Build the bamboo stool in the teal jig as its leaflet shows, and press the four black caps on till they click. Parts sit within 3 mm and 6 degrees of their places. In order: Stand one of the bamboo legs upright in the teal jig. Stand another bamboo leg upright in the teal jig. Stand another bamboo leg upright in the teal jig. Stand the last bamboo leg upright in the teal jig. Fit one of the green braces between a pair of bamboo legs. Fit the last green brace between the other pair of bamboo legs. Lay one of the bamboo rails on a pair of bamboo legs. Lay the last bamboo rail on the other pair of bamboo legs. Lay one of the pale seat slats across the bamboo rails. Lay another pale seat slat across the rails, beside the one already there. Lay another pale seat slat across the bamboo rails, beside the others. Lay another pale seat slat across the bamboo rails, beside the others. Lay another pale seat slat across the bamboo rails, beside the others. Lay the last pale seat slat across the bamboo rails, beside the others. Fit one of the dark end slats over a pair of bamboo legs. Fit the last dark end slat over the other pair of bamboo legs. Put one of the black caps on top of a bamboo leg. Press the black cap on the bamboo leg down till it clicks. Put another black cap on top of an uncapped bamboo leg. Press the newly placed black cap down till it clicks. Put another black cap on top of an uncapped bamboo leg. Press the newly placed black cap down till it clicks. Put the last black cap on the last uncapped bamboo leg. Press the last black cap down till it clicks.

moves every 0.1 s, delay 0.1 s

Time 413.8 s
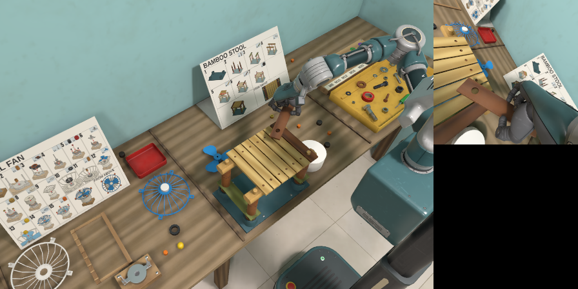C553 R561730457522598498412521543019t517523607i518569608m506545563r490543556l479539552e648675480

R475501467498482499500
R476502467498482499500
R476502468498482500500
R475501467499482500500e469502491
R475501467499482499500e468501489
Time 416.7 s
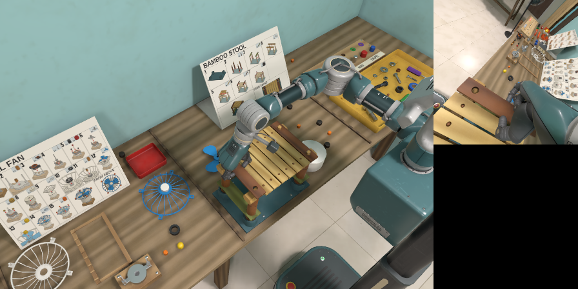C553 R519738404522597514423526442019t517523607i518569608m506545563r490543556l479539552e594687457

R499505498497501494500
R499505498
R500505499
R501505499
R501505499
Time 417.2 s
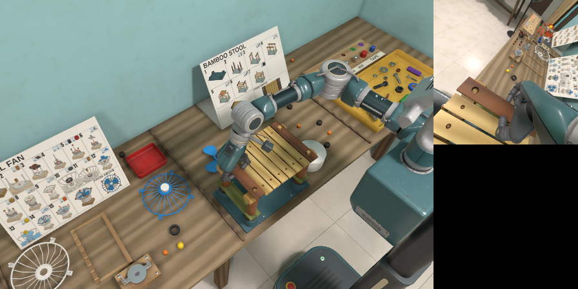C553 R519741404527596511424529442020t517522607i518569608m506545563r490543556l479539552e593689456

R501505499
R500505499
R500505499
R500505499
R501505499
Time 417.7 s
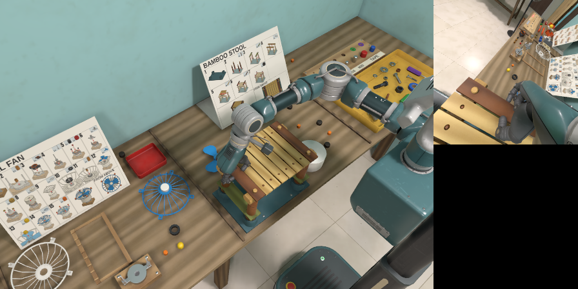C553 R519744404527596511424529442020t517522608i518569608m506545563r490543556l479539552e593691456

R501499499
hold
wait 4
Rt500504499i501496499l500499501
Rt500501500i500499500l500500501
Rt500499500i500501500l500501500
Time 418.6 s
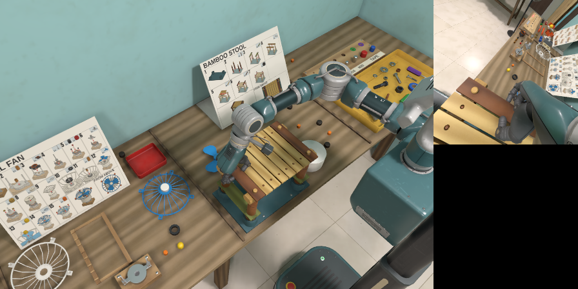C553 R519744404527596511424529442020t518522608i518568608m506545563r490543556l479539553e593691456

Rt500498500i500502500l500501500
Rt500497500i500503500
Rt499496500i499506500m500499503r500499502l500500502
R501500499500500499500t499498499m500499507r500498506l501499504
Rm500498507r500499504l501499503
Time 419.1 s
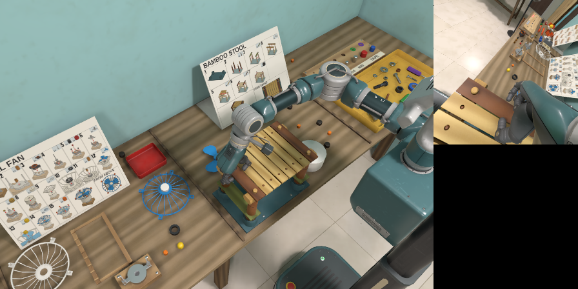C553 R519744404527596511424529442026t517518608i517573608m506544564r490543557l478540553e593691456

Rt500501499m500499507r500497504l501499503
Ri500500499m500500505r500498504
Rl500500502
hold
Rm500500501r500500502l500500501
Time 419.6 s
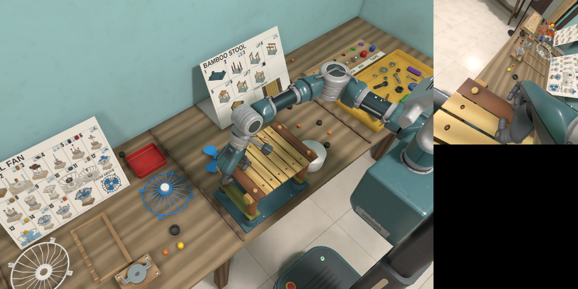C553 R519744404528595511424529442026t517519607i517575607m506544573r490540564l479538558e592691456

R500499499l500500501
R500497499
R501493499r500501501l500501501
R501488499
R501483500
R501482500
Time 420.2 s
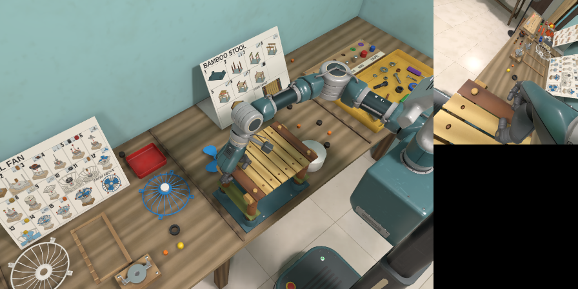C553 R519741404528595511424529442025t517519607i517575607m506543574r490540566l478539559e592690455

R500482499
R500486499
R501490499
R501495499
R501498499
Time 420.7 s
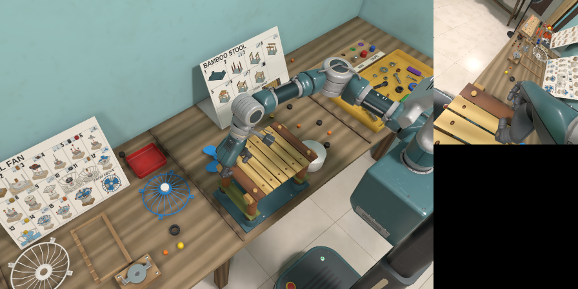C553 R519733404528595511424529442025t517519607i517575607m506543574r490540566l478539560e592686455

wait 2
Ri499500501
Rt500498505i499504507m500500506
Rt501490513i501514515m499504523
Rt500479517i505524516m499527544
Rt499473511i507524509m500551544
Ri506513503m501558527
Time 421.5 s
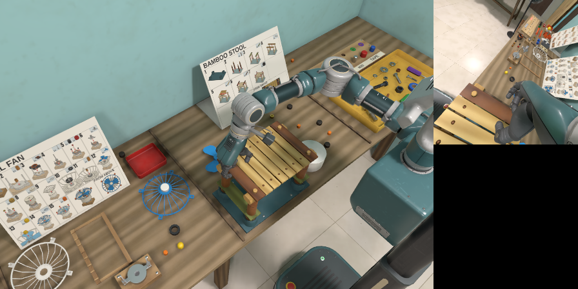C553 R519732404528595511424529442045t517509620i517590623m505548599r490540566l478539560e592686455

Rt498489499i504505499m501533507
Ri502502499m501518499
hold
Rt500499500i500504499
hold
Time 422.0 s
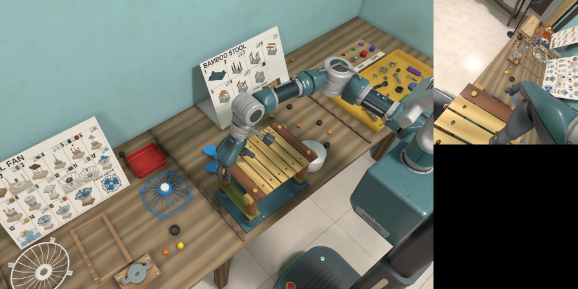C553 R519732404528595511424529442096t515489623i524602626m506605625r490540566l478539560e592686455

Rt500507501i500499500m500497500
R504497503500500501500t500512501i500492500m500491500
R508494507500501501500t500512501i500487501m500487500
R515488514500502501500t500512500i500488500m500488500e515492514
R521483521500503502500t500512500i500488500m500488500e524491521
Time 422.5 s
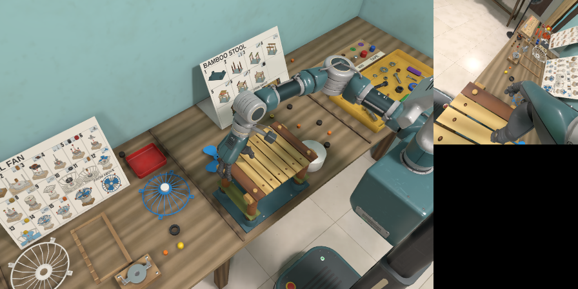C553 R520731405527596511424528442083t515499624i524596625m506598625r490540566l478539560e594685457

R528480528500504502500t500513500i500489500m500488500e531491525
R533481533500504502500t500514500i500489500m500488500e539493528
R536484535499504503500t500512500i500488500m500488500e543497528
R537489537499504503500t500509500i500489500m500488500e547501527
R537494538500505502500t500501500i500498500m500498500e549503524
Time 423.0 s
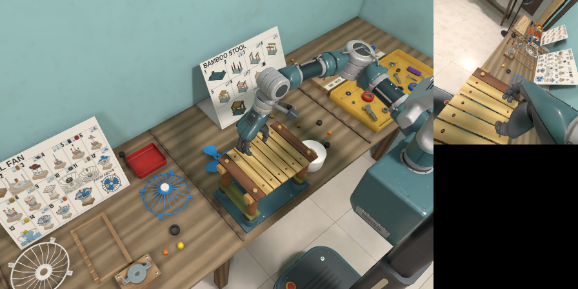C553 R535722421523597509419524447046t515517624i524578626m506579625r490540566l478539560e613681470

R537498538500505502500i500498500m500499500e549505520
R537500537500504502500t500499500i500499500m500499500
R537500537500504502500t500504499i500496499m500496499r500500499
R537499538500505502500t500501500i500498500m500499500r500499500
R537499538499505502500t500502500m500499500r500499500
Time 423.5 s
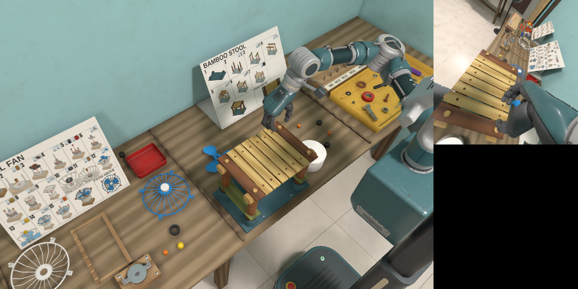C553 R556721442519598507413520454037t515520624i524572625m506573625r490540566l478539560e640684481

R537500538499504502500t500505500i500497500m500498500r500500499l501500499e551507502
R537500538500504502500t500501500i500499500m500500501r500501500l501500500e550504498
R537499538500505502500t500504500i500498500m500498500r500501500
R537499537500505502500t500499500i500502500m500499500r500500501
R537499538500505502500m500499500
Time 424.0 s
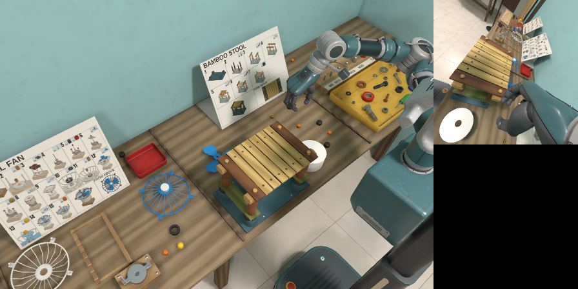C553 R576721463514599504409515462032t515524624i524569625m506572625r490540566l479539559e668688481

R537500538500505502500
R536503537500504502500e537504488
R535507535500504502500
R531515530500505503500
R526525526500505503500
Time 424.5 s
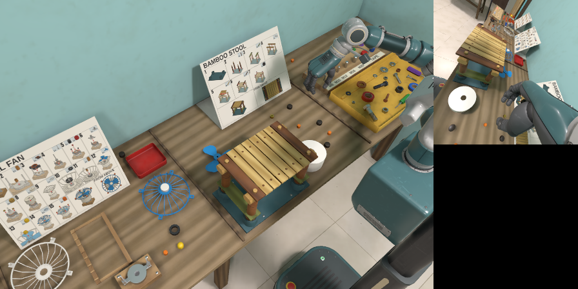C553 R596722484510600502405510470033t515523624i524571625m506571625r490540566l479539559e689692475

R521534522500504502500
R518542518500504502500
R516547515500505503500
R516549514500505503500
R516549514500505503500
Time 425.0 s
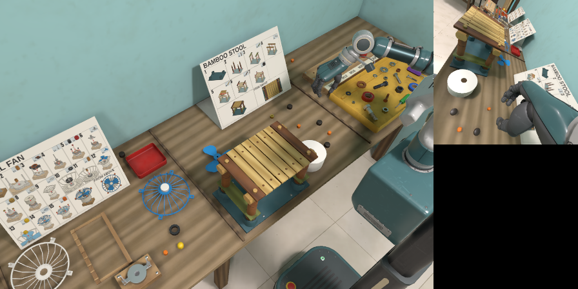C553 R607741496505600501402505478033t515523624i524571625m506571625r490540566l479539559e701697469

R515549514500504502500
R512550511500503502500
R508550508500503502500e499509500
R505545504e496509502
R502538502501501501500e496508502
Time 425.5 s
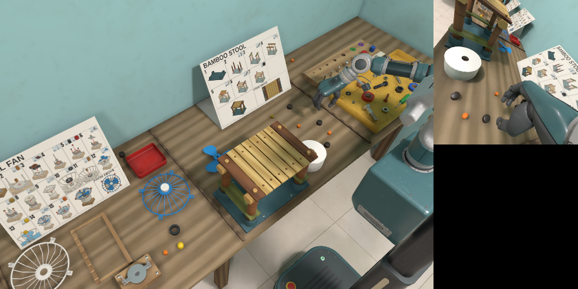C553 R615769503501600499401501485033t515523624i524571625m506571625r490540566l479539559e704703466

R501528499e495509502
R501518499e497506501
R500509498
hold
hold
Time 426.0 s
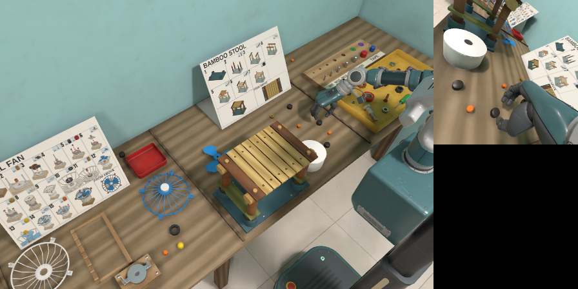C553 R615783504500600500401500486033t515523624i524571625m506571625r490540566l479539559e702706467

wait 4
R499498498
hold
hold
hold
R500504498
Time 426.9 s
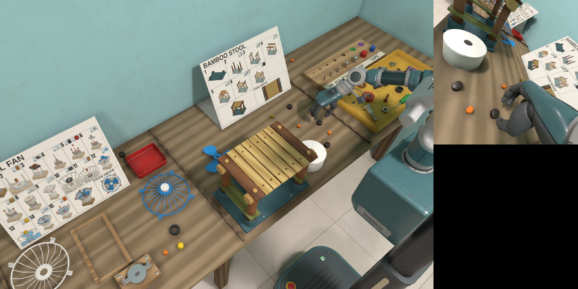C553 R615782503500600500401500486033t515523624i524571625m506571625r490540566l479539559e702706467

R500509498
R500513498
R500515498
R500512498
R500507499
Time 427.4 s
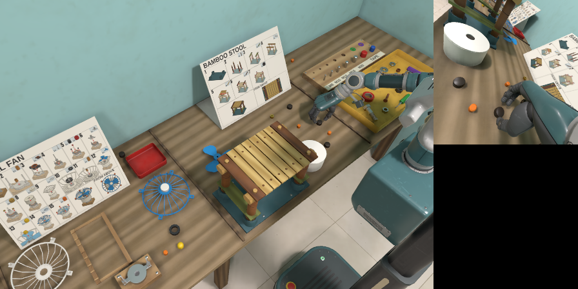C553 R615789503500600500401500486033t515523624i524571625m506571625r490540566l479539559e700708468

R499503499
hold
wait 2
R500500498
R500503498
R500505499
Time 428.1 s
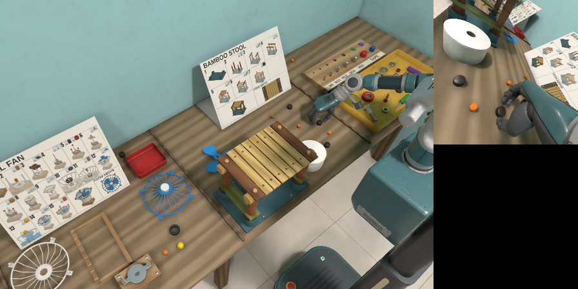C553 R615790503500600500401500486033t515523624i524571625m506571625r490540566l479539559e700709468

R500505499
R500504499
R500499499
hold
hold
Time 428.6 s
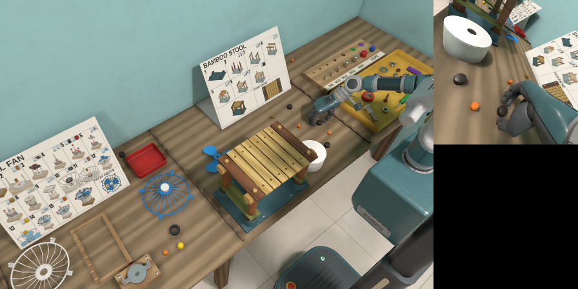C553 R615792503500600500401500486033t515523624i524571625m506571625r490540566l479539559e699710468

R500499498
hold
hold
Ri500499500m500499500
Rt500504500i500495500m500495500
hold
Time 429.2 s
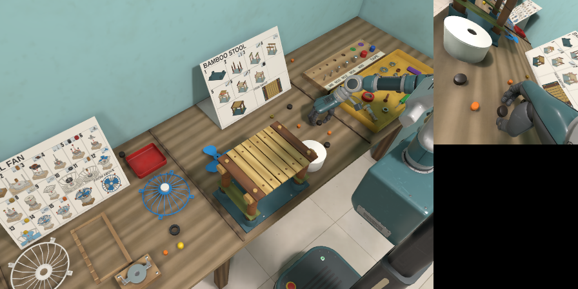C553 R615792503500600500401500486032t515523624i524571625m506570625r490540566l479539559e700710468

Rt500504500i500495500m500495500
Rt500504500i500495500m500495500
Ri500495500m500495500
Rt500504500i500495500m500495500
Rt500501500i500499500m500499500
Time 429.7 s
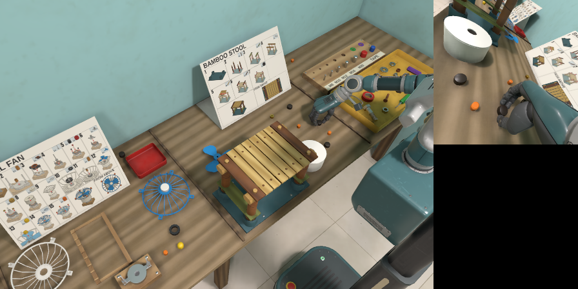C553 R615792503500600500401500486020t515528624i524563626m506563626r490540566l479539559e700710468

Rt500506499i500498499m500498499r500500499l500500499
Rt501510497i499497498m500496497r500500497l500500497
Rt501512496i499495498m500495497
Rt501511497r500500497
Rt500511497i499494498m499494498r500500497l501501498
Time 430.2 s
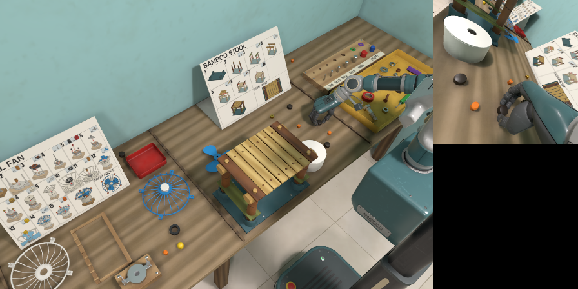C553 R615792503500600500401500486018t516530624i524563625m507562625r490540563l479539557e700710468

Ri499494499l501501498
Rr500500497l500501498
hold
R500497499r500500497l500500498
R500493499
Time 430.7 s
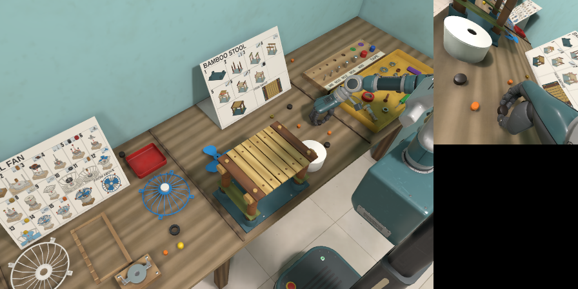C553 R615792503500600500401500486018t515529624i524562625m506562625r491540560l479540554e700710468

R500484499r499501498l500501498
R500475498
R499464498
R498456497r500501499l500501499
R494453493
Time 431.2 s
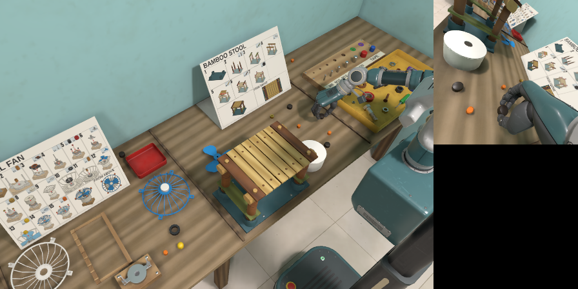C553 R615779503500600500401500486018t515529624i524562625m506562625r490541557l478541552e702706467

R488454488
R481457483i499494498r500501499l500500499
R475462477
R471464473e491494507
R469466470e488493509
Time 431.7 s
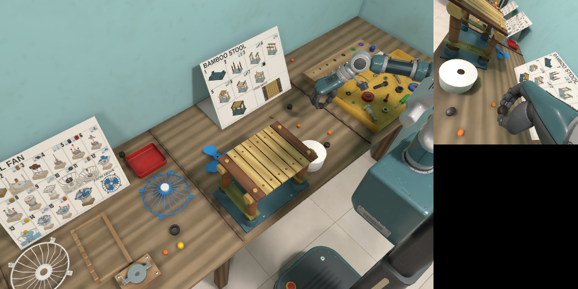C553 R606756495500600500401500486017t515529624i524562625m506562625r490542556l478542551e703701467

R468466470e483494511
R468467470e481493512
R467468469e477493513
R466471468
R465473467
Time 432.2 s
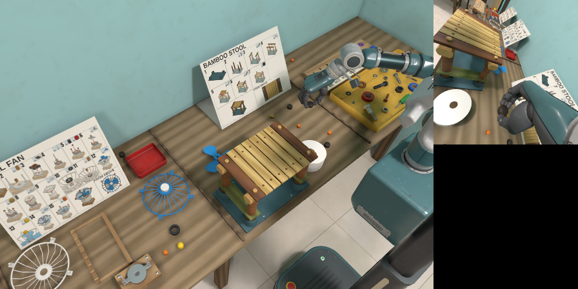C553 R588739479500600500401500486017t515529624i524562625m506562625r490542556l478542551e694697473

R464476466
R463478466
R463479465
R465482466
R467486468e461489506
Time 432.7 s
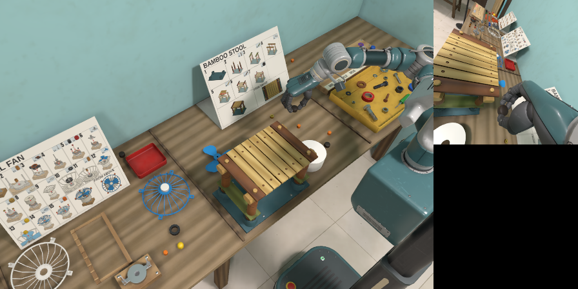C553 R569727462500600500401500486017t515529624i524562625m506562625r490542556l478542551e673694480

R474493474e468490503
R481499481
R489504489
R495506494
R499505497
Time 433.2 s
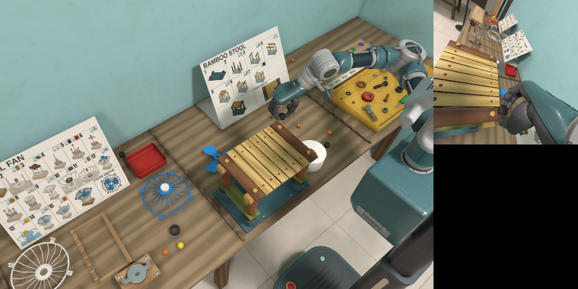C553 R558725452500600500401500486017t515529624i524562625m506562625r490542556l478542551e658690482

hold
hold
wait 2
R499504498
R500510498
R500515498
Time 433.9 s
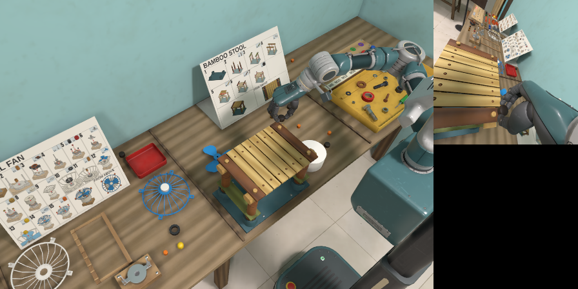C553 R558728452500600500401500486017t515529624i524562625m506562625r490542556l478542551e658692483

R500517498
R500515498
R500510498
R500505499
hold
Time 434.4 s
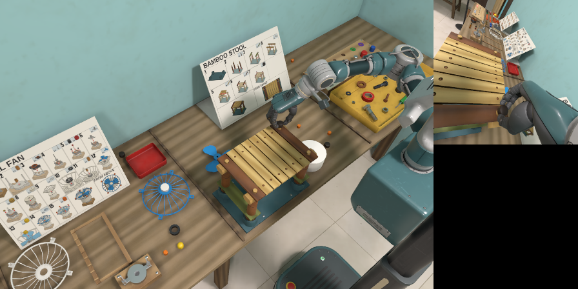C553 R558735452500600500401500486017t515529624i524562625m506562625r490542556l478542551e658695483

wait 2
R500500498
R500502498
R500504498t500511498i499494498m501495499r500501500
R499505499
R499505499
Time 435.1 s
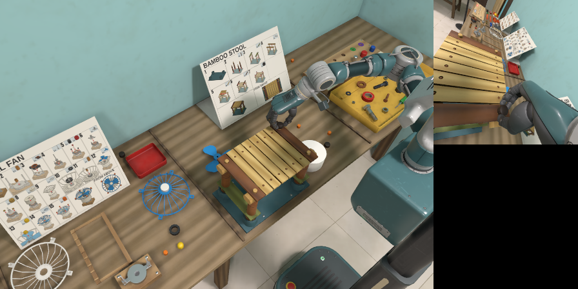C553 R558737452500600500401500486018t515529624i524562625m507562626r490543556l478542551e658696482

R500505498
R500505498
R500505498
R500505499
R500500499
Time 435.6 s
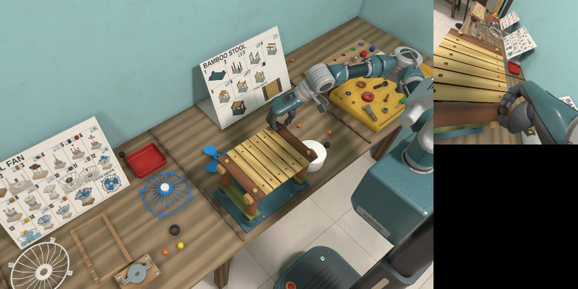C553 R558738452500600500401500486018t514529624i524561625m507562626r490543556l478542551e658697482

hold
hold
R500500498
hold
Rt502512497
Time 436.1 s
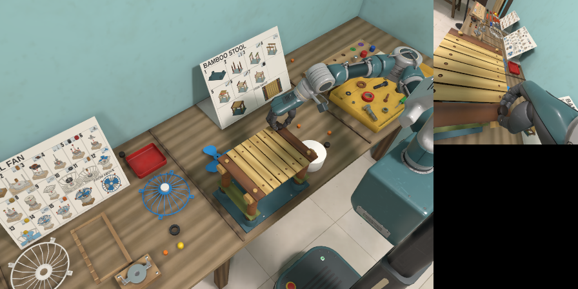C553 R558738452500600500401500486018t514529624i524561625m507562626r490543556l478542551e658697482

Rt501506498i499497499m500497499
Rt499500500i500499500m500499500
Rt500499500i500501500m500501500
Rt500499500i500502500m500502500
Rt500498500i500503500m500503500
Rt500498500i500503500m500503500
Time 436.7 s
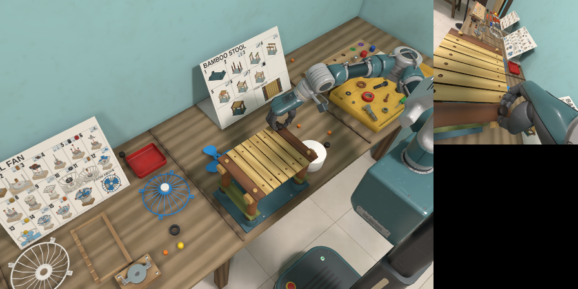C553 R558738452500600500401500486021t514527625i524563625m507563626r490543556l478542551e658697482

Rt500497500i500503500m500504500
Rt500499500m500504500
Rt500499500
Rm500501500
hold
Rm500499500
hold
R500499498
R500496499t501501500m500501500r500498504l501498503
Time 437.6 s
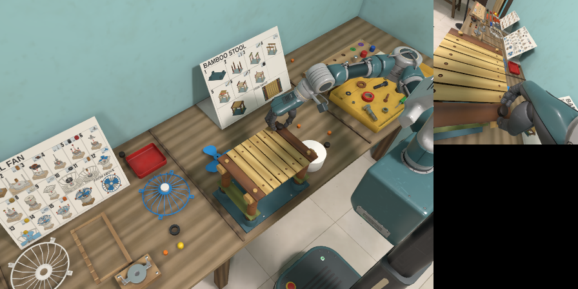C553 R558738452500600500401500486028t514524625i524567625m507567626r490543556l478542551e658697482

R500492499i500501500r500499504l500499503
R503489500r500498507l501498506
R507489503l500499503
R510491505r500500504
R510495504r500500502l500500502
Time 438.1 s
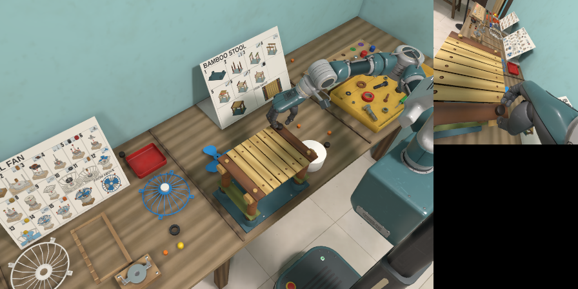C553 R559734453500600500401500486028t515525625i524567625m507568626r490541563l478540556e660695482

R507499502r500500502
R503500500
Rr500500501l500500502
hold
hold
R500501498l501499501
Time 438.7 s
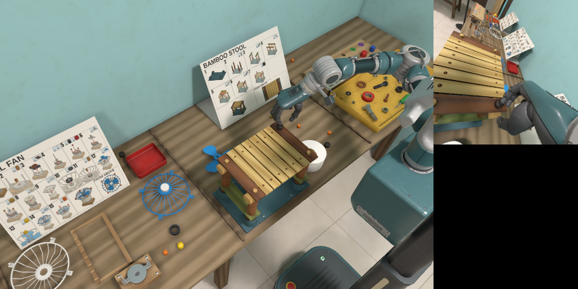C553 R562733454500600500401500486028t515525625i524567625m507568626r490541565l478540559e664695482

R500503498
R500505499
R499505499
R500506499
R500507499
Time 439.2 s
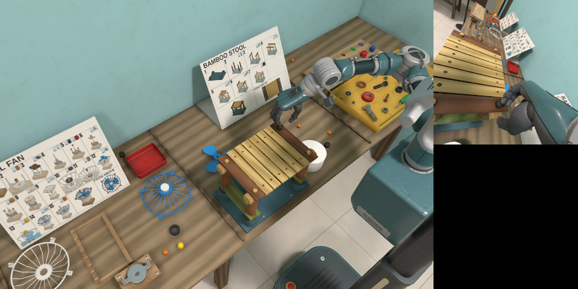C553 R562735454499600500401499486027t515525625i524567625m507568626r490541566l479539560e664696482

R501509499
R501511499i500502501
R501512499i500503502
R500500499i501504502
Ri501506503
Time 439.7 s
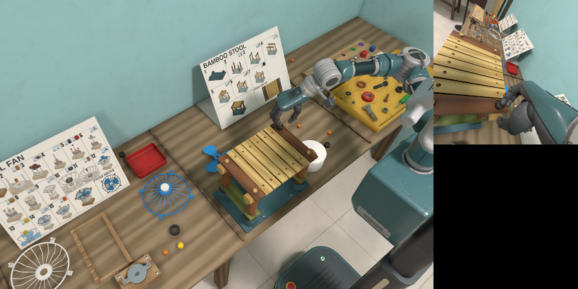C553 R562735454499600499401499486027t515525625i523566625m507568626r490541566l479539560e664697482

R500501499
Ri500503501
Ri500503500
hold
R501500499t500498500i500506500m499503500
R501495499i500506500
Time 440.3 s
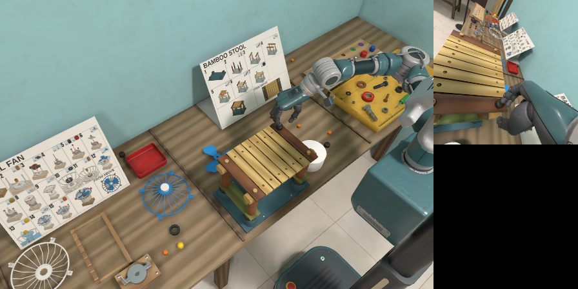C553 R562734454499600500401499486028t515525625i524568626m507568626r490541566l479539560e664696482

R501488501t500498500i500506500
R501482504501501500500i500500499
R504484513501502500500i500497500
R508490523500503499500
R512499533500503500500i500498500
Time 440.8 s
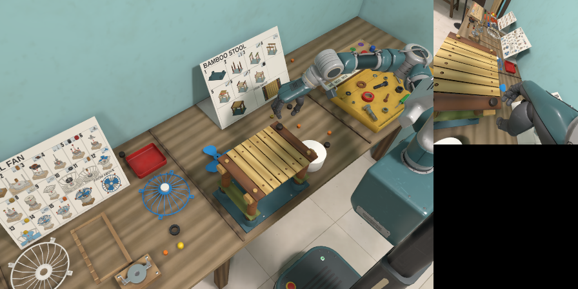C553 R564728459500600500401500488033t515523625i524572625m506571626r490541566l479539560e665694482

R514510541500504500500
R515517546500505500500
R515519547500505500500e518505496
R515521546500505500500
R515523545501505500500
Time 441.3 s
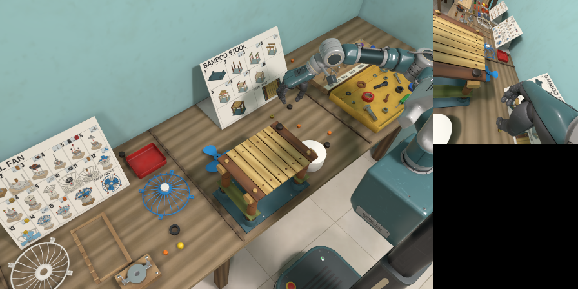C553 R572735483500600500400500496033t515523625i524571625m506571626r490541566l479539560e675697480

R515526543501504500500
R514529542500505500500
R514531541500505500500
R513532541501505500500
R513532540501505500500e498508499
